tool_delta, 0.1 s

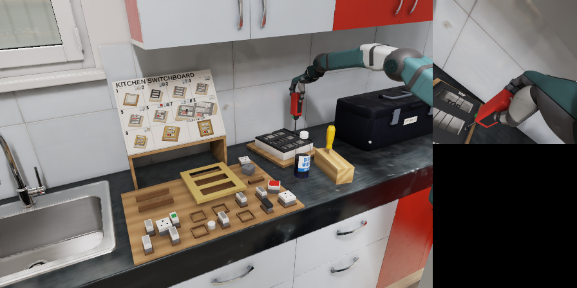R 361 393 1324, -5 98 18, -34 -18 92, 37, tips 11 21 124, 21 71 125, 4 73 125. Base. Camera 652, -2 42 91, 100 6 0

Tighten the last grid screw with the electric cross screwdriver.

R501499502500500500485t517531490i499483495m499488496 B500500500
